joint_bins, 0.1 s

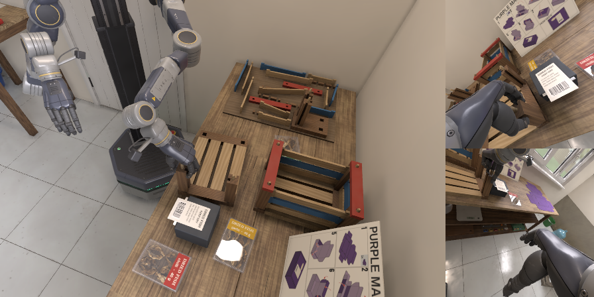R joints 82 28 -76 140 27 -104 19, 357 -236 193, 0 0 -100, 100 0 0, 96, tips 15 -12 123, 21 106 124, 4 106 125, -13 107 122, -28 104 102. L joints -12 80 -87 30 45 -86 96, 665 32 137, -1 1 -100, -64 -77 0, 28, tips 15 -23 124, 24 -66 125, 6 -66 125, -10 -43 56, -22 -42 51. Torso joints 574. Base. Camera 1102 -83 826, -54 31 -78, 43 90 6

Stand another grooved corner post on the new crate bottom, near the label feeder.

128 128 128 128 128 128 128 255 128 128 128 128 128 128 128 128 128 128 128 128 128 128 128 128 128 128 128 128 128 128 39 128 137 130 128 124 129 128 123 130 128 128 128 128 128 128 128 128 128 128
